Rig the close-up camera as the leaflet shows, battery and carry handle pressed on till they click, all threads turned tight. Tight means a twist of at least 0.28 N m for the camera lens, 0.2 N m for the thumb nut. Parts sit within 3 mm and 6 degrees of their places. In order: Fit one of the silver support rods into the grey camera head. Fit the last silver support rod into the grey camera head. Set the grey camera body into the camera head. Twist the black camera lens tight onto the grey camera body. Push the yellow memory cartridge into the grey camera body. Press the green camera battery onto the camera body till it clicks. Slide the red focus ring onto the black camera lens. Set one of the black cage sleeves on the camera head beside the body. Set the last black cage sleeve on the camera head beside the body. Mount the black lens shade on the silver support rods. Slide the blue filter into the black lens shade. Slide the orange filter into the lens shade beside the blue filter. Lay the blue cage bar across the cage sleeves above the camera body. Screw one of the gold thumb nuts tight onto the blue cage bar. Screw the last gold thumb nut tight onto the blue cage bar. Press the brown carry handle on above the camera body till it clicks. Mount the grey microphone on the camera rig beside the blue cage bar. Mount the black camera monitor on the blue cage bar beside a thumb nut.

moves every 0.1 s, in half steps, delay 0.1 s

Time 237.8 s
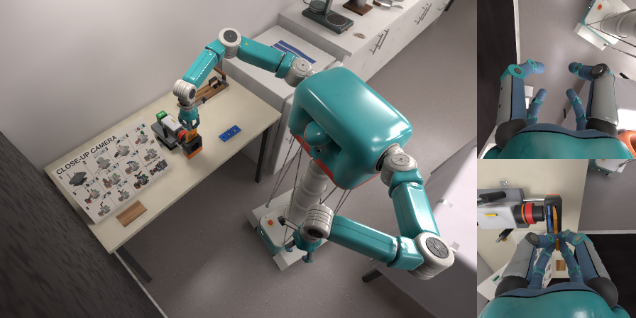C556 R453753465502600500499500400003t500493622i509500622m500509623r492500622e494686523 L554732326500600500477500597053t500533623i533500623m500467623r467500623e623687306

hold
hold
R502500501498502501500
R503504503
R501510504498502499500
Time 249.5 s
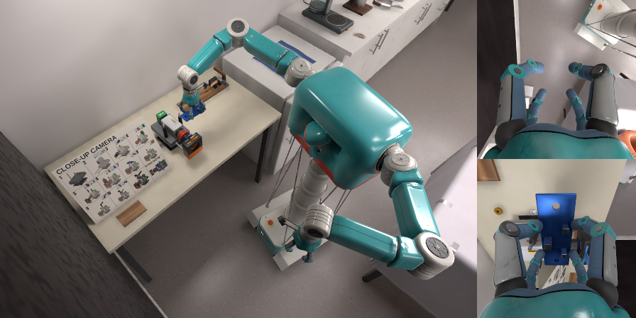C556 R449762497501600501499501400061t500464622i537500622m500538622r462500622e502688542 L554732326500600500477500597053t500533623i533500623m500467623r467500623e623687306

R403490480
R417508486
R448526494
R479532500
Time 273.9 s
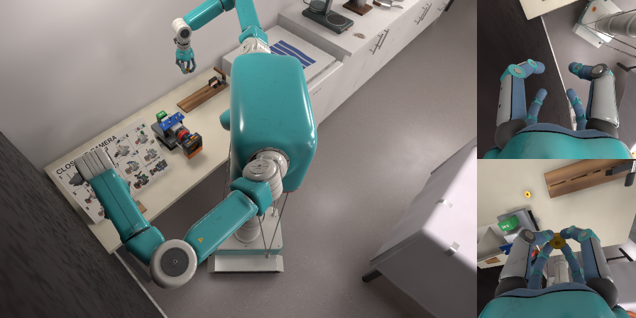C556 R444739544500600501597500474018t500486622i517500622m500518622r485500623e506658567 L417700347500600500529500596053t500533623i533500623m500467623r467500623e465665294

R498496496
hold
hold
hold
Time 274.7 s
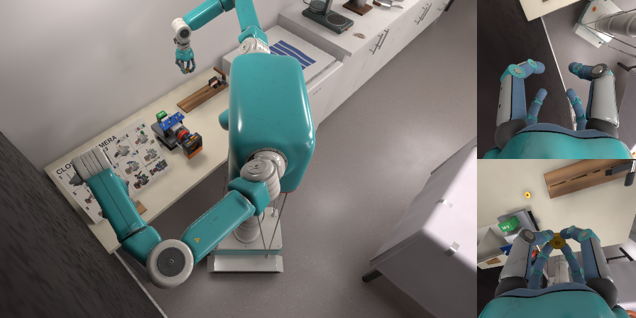C556 R443739543500600501597500474018t500486622i517500622m500518622r485500623e506658567 L416700346500600500529500596053t500533623i533500623m500467623r467500623e464665295

R498506473500494500500 B500500500
R492514442500486500500
R486522420500478500500
R483526411500472500500
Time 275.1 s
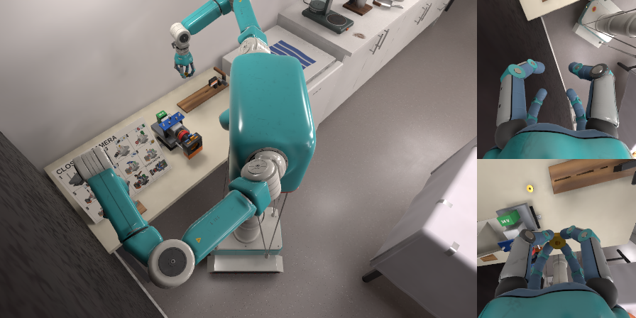C556 R442741535500600501598500481018t500486622i517500622m500518622r485500623e503661567 L416700346500600500529500596053t500533623i533500623m500467623r467500623e464665294

R484530407500466500500
R485532408500464500500
R484538410500464500500
R484542413500466500500
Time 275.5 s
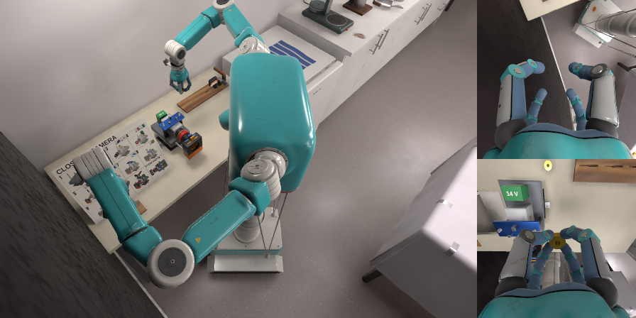C556 R438750513500600501600500509018t500486622i517500622m500518622r485500623e486677563 L416700346500600500529500596053t500533623i533500623m500467623r467500623e464665294

R487546424499470501500
R490550441499478501500 L501498501
R495546465500488500500
R500538486500494500500
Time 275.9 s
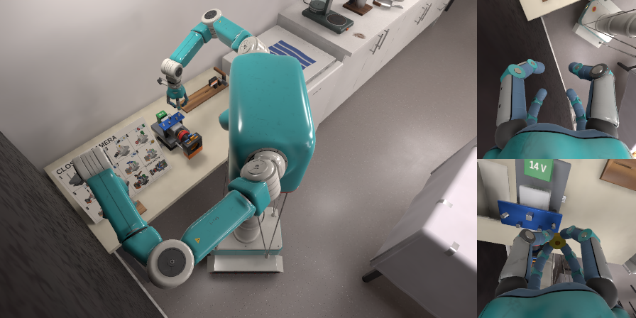C556 R435759501500600500597500525018t500486622i517500622m500518622r485500623e478686558 L416700346500600500529500596053t500533623i533500623m500467623r467500623e464665295

R501522496
hold
hold
R501496501
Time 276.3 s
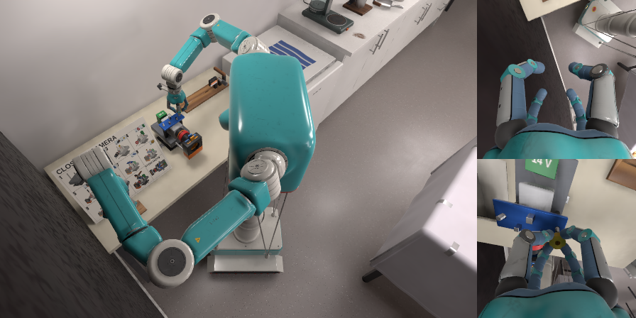C556 R435764500500600500596500527018t500486622i517500622m500518622r485500623e476690556 L416700346500600500529500596053t500533623i533500623m500467623r467500623e464665295

hold
hold
R501496501
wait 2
R500502500503500500500
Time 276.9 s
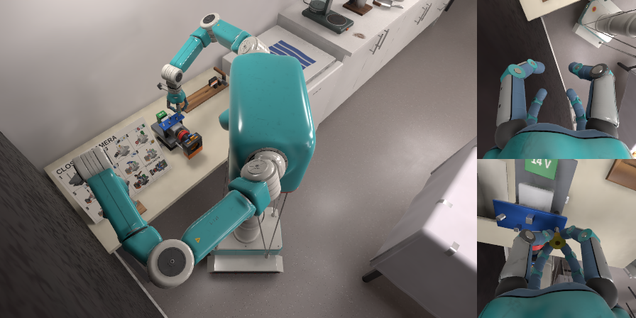C556 R435763500500600500596500527018t500486622i517500622m500518622r485500623e476690556 L416700346500600500529500596053t500533623i533500623m500467623r467500623e464665295

R500508500504500498500
R500510500504502498500
R500510500
R500512500
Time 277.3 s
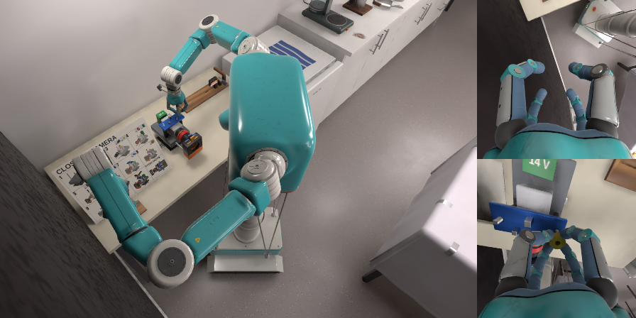C556 R435766500501600503597498526018t500486622i517500622m500518622r485500623e475692555 L416700346500600500529500596053t500533623i533500623m500467623r467500623e464665295

R503512500
hold
hold
hold
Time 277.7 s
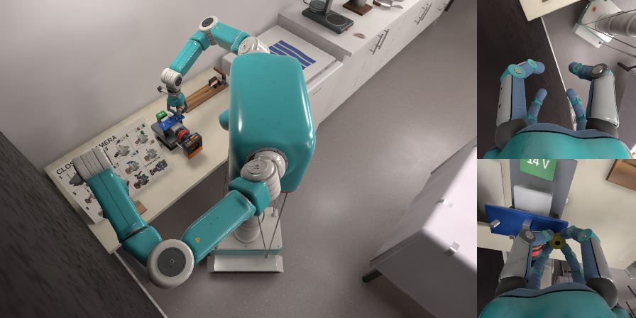C556 R435768500501600503597499526018t500486622i517500622m500517622r485500623e475693555 L416700346500600500529500596053t500533623i533500623m500467623r467500623e464665295

hold
R503502500501498499500
R503506500
R503506500
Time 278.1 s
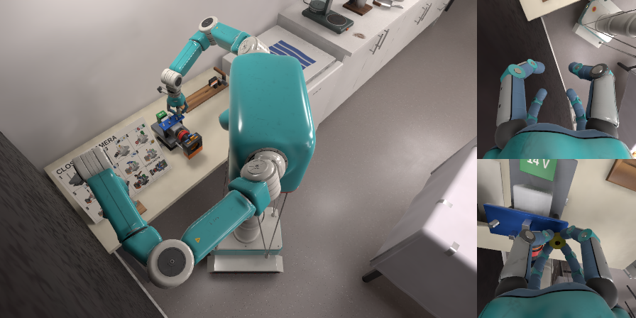C556 R435768500501600504596498527018t500486622i517500622m500517622r485500623e475693554 L416700346500600500529500596053t500533623i533500623m500467623r467500623e464665295

hold
R503498500 L503496500
hold
R503498500500508500500
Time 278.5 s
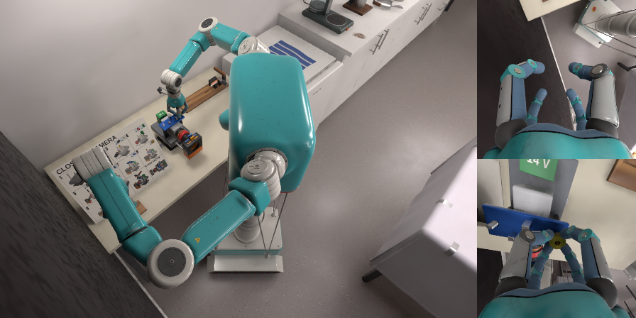C556 R434769500501600504596498527018t500486622i517500622m500517622r485500622e475694554 L416700346500600500529500596053t500533623i533500623m500467623r467500623e464665295

R501498501500548500500
R503498503500590500500
R503498503501610499500
R503498503501614499500
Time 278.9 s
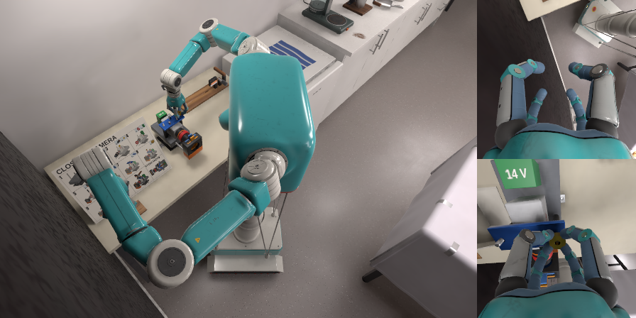C556 R434769500502600502599498483018t500486622i517500622m500517622r485500622e476695554 L416700346500600500529500596053t500533623i533500623m500467623r467500623e464665295

R504498504500616500500
R504498504500616500500
R504498504500616497500e513510504
R506498503500616497500
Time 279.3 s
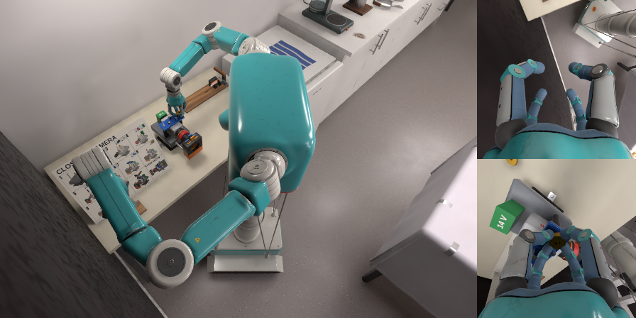C556 R434769501503600499553498415018t500486623i517500622m500517622r485500622e478698555 L416700346500600500529500596053t500533623i533500623m500467623r467500623e464665295

R506498503500616500500
R507498504500616500500
R507498501499616499500
R507498501500616497500
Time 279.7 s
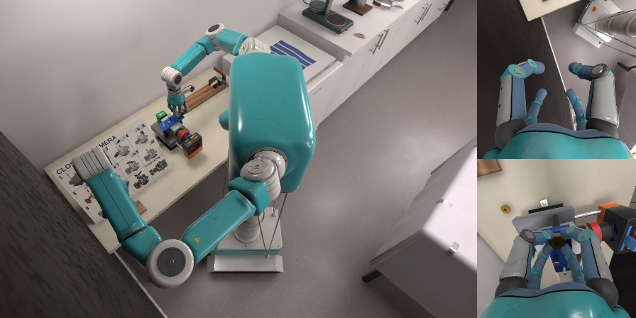C556 R435769501502600496461497408018t500486622i517500622m500518623r485500622e482702555 L416700346500600500529500596053t500533623i533500623m500467623r467500623e464665295

R507498501501614499500
R508498500500614500500
R507498498500616500500
R507498498499616499500i479501488m500477487r521501488
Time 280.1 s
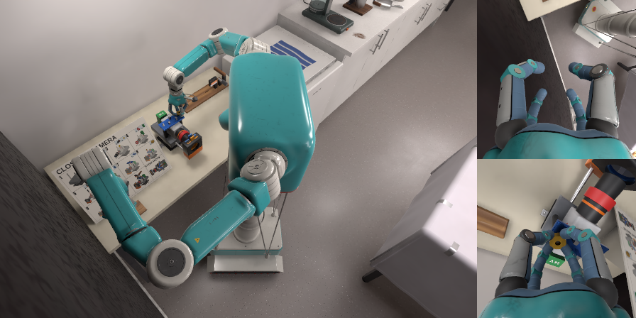C556 R435769501498600496409497458018t500486622i517500622m500518623r485500622e485706555 L416700346500600500529500596053t500533623i533500623m500467623r467500623e464665295

R507498498499616499500
R506498497500616500500
R506498497500616500500
R504496498499616499500
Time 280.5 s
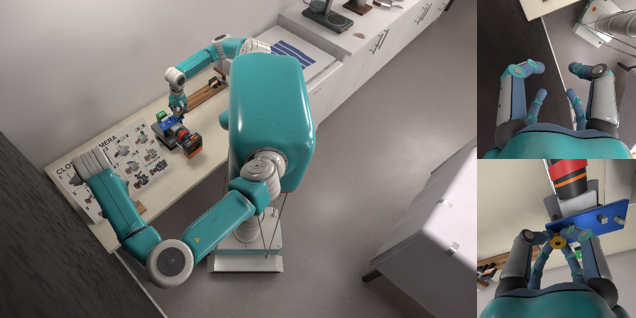C556 R435769500496600498409497541018t500486622i517500622m500518623r485500622e488712553 L416700346500600500529500596053t500533623i533500623m500467623r467500623e464665295

R503498497499616499500
R503498497500616500500
R503496497500614500500
R501496499500608500500
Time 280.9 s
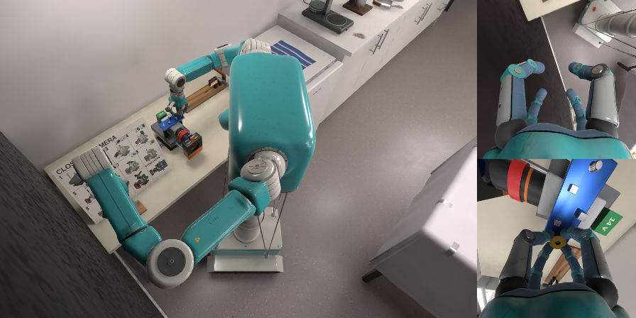C556 R435769500496600501480498598018t500486622i517500623m500518623r485500622e491723547 L416700346500600500529500596053t500533623i533500623m500467623r467500623e464665295

R501498499500568500500
R503496500500526500500i478501487r520501488
Ri478501488r520501489
hold
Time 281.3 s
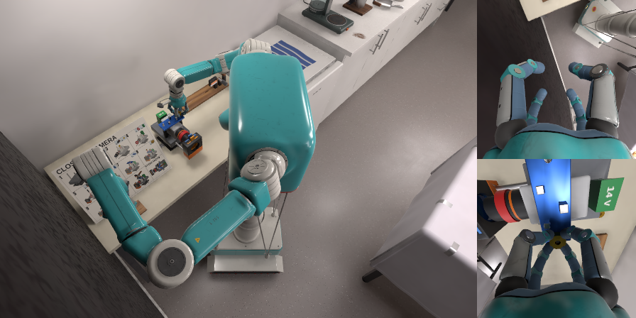C556 R435769500497600502511498599018t500486623i517500623m500518623r485500622e492726544 L416700346500600500529500596053t500533623i533500623m500467623r467500623e464665295

Rt500511494i483501491m500482490r516501492
Rt500504499i494500498m500494498r506500498
Rt500499500i501500500m500501500r499500500
R503498500t500498500i502500500m500502500r498500500
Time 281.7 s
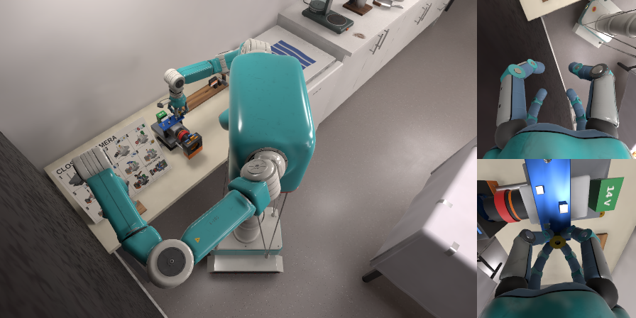C556 R435769500497600502511498599020t500485623i518500623m500518623r485500623e492726544 L416700346500600500529500596053t500533623i533500623m500467623r467500623e464665295

Rt500497499i503500499m500503499r497500499
Rt500497499r497500499
Rm500502500r497500500
Rt500498500i501500500m500500501
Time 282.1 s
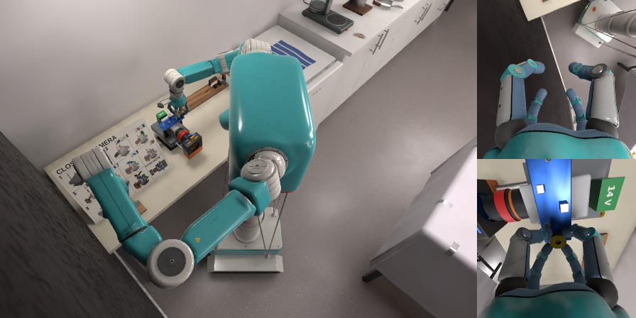C556 R435769500497600503511498599026t500481622i521500622m500521622r482500622e492726544 L416700346500600500529500596053t500533623i533500623m500467623r467500623e464665295

R501494499t500498501i500500501r498500501
R500482500
R500472503500492500500m500501500r498500500
R500478503503452500500t500499500m500501500r499500500
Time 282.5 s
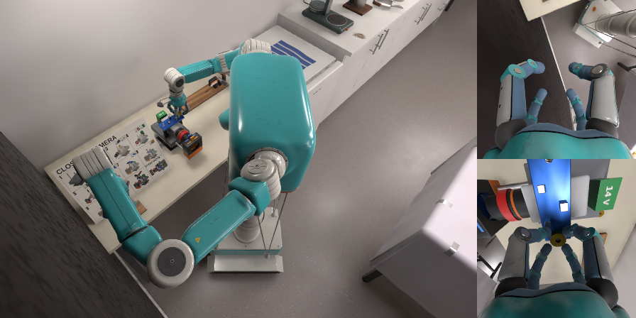C556 R435767500497600502510498599028t500479623i521500623m500521623r480500623e492726544 L416700346500600500529500596053t500533623i533500623m500467623r467500623e464665295

R501490501504410498500r499500500
R501496501504390498500
R501498501503386497500e482454527
R500498500504386496500
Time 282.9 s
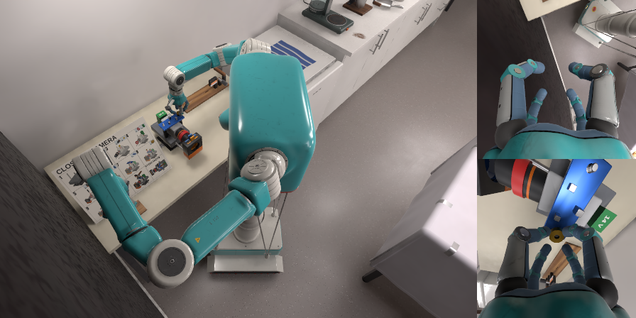C556 R435765500496600503449495586030t500478623i521500623m500522623r479500623e489720549 L416700346500600500529500596053t500533623i533500623m500467623r467500623e464665295

R500496500504384496500
R501496499503386497500
R503498500503384497500i501500500
R503498500504384498500
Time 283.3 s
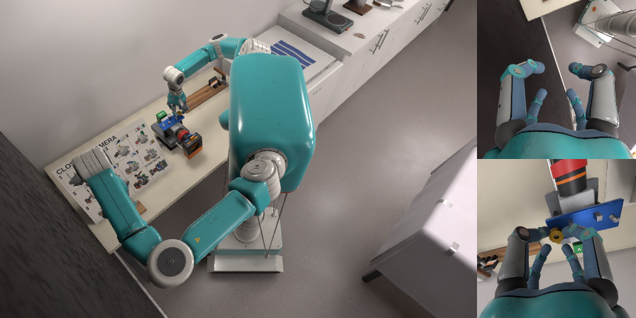C556 R435765500497600503402496518030t500478623i521500623m500522623r479500623e485711553 L416700346500600500529500596053t500533623i533500623m500467623r467500623e464665295

R501496501504384498500
R500496500503386497500
R500498500504386496500
R501498501504386498500
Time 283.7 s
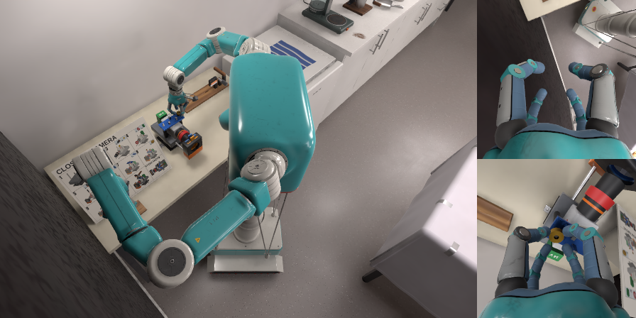C556 R435765500497600503421499438030t500478623i522500623m500522623r479500623e482705555 L416700346500600500529500596053t500533623i533500623m500467623r467500623e464665295

R503498500503384497500
R503498500504384496500
R500496500504384498500
R500496500504384498500
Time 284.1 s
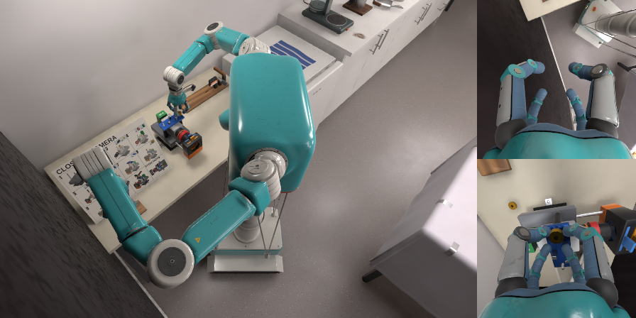C556 R435765500497600503494503400030t500478623i522500623m500522623r479500623e480699555 L416700346500600500529500596053t500533623i533500623m500467623r467500623e464665295

R503498500504384498500
R503498500503384497500
R501496499504384496500
R500496500506386497500
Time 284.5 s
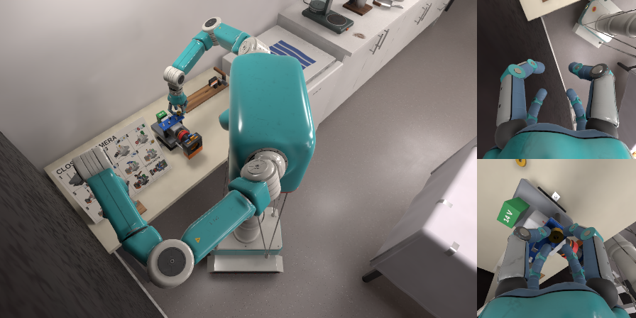C556 R435765500497600502572504430030t500478623i522500623m500522623r479500623e478695556 L416700346500600500529500596053t500533623i533500623m500467623r467500623e464665295

R501498501504386498500
R503498500503384497500
R503498500503384497500
R500496500504384498500
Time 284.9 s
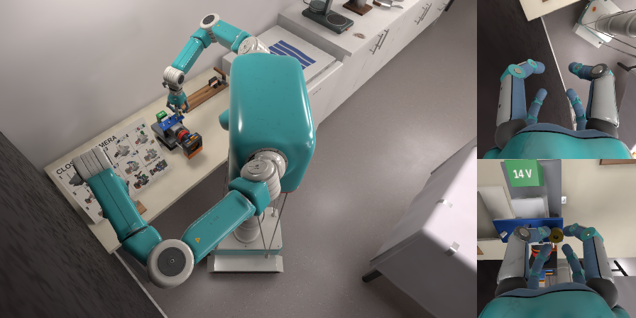C556 R435765500497600502598503518030t500478623i522500623m500522623r479500623e476690556 L416700346500600500529500596053t500533623i533500623m500467623r467500623e464665295

R500498500504392498500
R501502499503432497500
R503508500501474499500
R503510500
